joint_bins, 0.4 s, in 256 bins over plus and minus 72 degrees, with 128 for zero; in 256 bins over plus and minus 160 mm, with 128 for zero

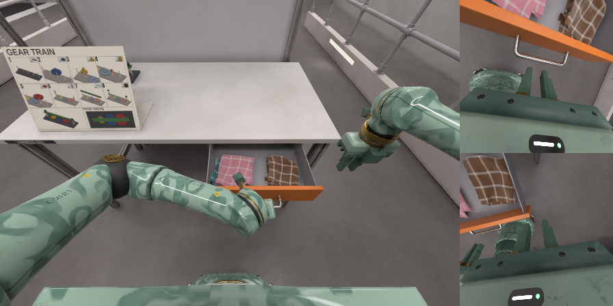R joints 58 65 -52 114 117 -121 85, 425 -345 931, -1 -2 -100, -1 -100 2, 24. L joints 66 7 -100 113 63 -101 144, 333 -81 823, 34 -24 -91, 1 -97 26, 18. Torso joints 318. Base. Head 0 52. Camera 149 -1 1347, 62 0 -79, 0 -100 0

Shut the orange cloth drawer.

128 128 128 128 128 128 128 55 120 129 123 114 112 145 117 41 128 128 128 128 128 128
